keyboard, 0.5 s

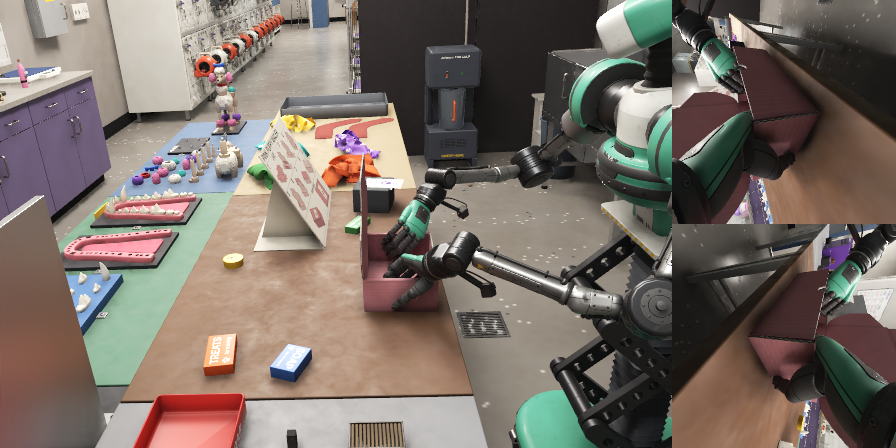R 110 651 1294, -67 74 8, -8 4 -100, 4, tips 19 38 123, 21 57 124, 4 57 125, -12 58 121, -27 58 109. L 93 651 1064, -68 73 0, -8 -8 -99, 4, tips 18 -37 123, 21 -56 124, 5 -56 125, -13 -54 120, -27 -56 108. Base. Camera 1476, -2 40 92, 100 5 0

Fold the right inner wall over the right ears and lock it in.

R> a31 q3 x4 L> a25 r1 s1 i1 q3 x4 thumb 0 2 1 index 0 -2 0 middle 0 -2 0 ring -1 -2 0
